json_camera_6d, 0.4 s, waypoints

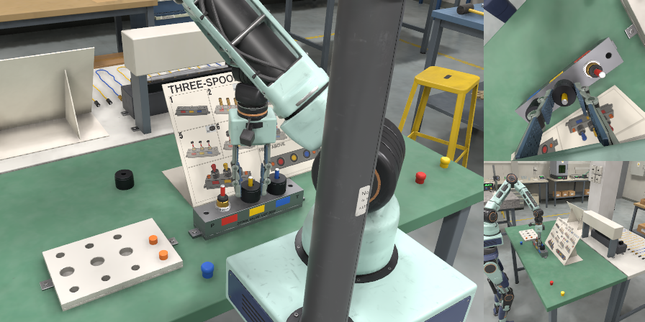R 20 56 1118, -1 86 51, -99 5 -11, 44. Base. Camera 695, 2 -86 -50
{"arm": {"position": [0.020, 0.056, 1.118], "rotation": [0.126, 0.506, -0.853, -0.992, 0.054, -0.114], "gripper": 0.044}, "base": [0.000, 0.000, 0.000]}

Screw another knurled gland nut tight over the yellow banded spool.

{"arm": {"position": [0.019, 0.055, 1.118], "rotation": [-0.159, 0.497, -0.853, -0.987, -0.097, 0.128], "gripper": 0.034}, "base": [0.000, 0.000, 0.000]}
